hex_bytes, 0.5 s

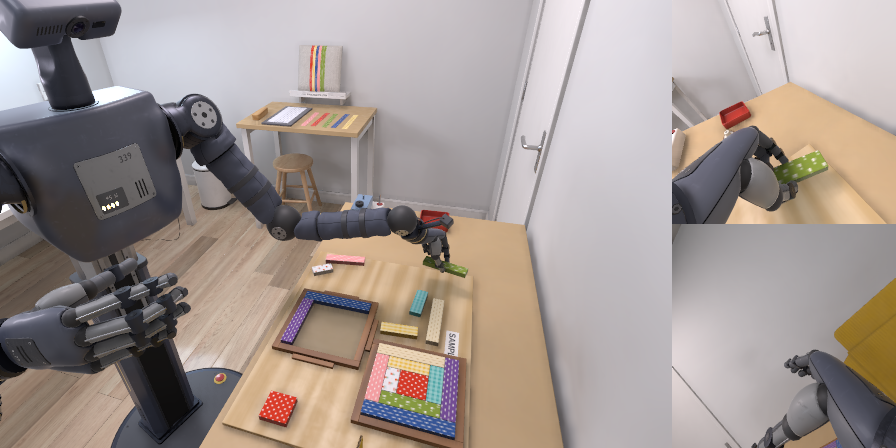R -215 269 330, 65 -5 76, 72 -26 -64, 96, tips 15 -12 123, 21 106 124, 4 106 125, -13 107 122, -28 104 102. L 281 673 854, 35 92 -19, -51 1 -86, 14, tips 15 -26 124, 16 -66 125, 6 -44 67, -9 -40 60, -21 -40 54. Base. Camera 751, -1 53 85, 100 3 0

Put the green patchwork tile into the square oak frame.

80080080080080080000080080080080080080080080080080080080080080080073C97F6B75CF7FFBE5FFF8008008008008008008017F27D67F57EB7DC7FA7F67F1800800800
